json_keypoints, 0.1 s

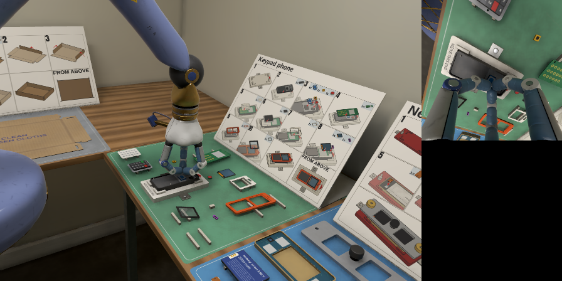R 530 4 855, 0 0 -100, 100 4 0, 3, tips 0 -10 132, 8 4 133, -8 5 133. Camera 205 -632 1293, 48 76 -44, 86 -50 7
{"arm": {"points": [530.1, 4.3, 974.6, 518.8, 3.9, 854.6, 541.8, 4.8, 854.7], "thumb": [0.0, -9.6, 132.4], "index": [8.3, 4.4, 132.7], "middle": [-8.3, 4.8, 132.7]}}

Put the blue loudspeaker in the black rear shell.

{"arm": {"points": [529.6, 3.3, 968.4, 519.5, 3.4, 848.4, 539.8, 4.2, 848.4], "thumb": [0.0, -5.6, 132.4], "index": [3.3, 2.5, 132.7], "middle": [-4.3, 1.8, 132.7]}}
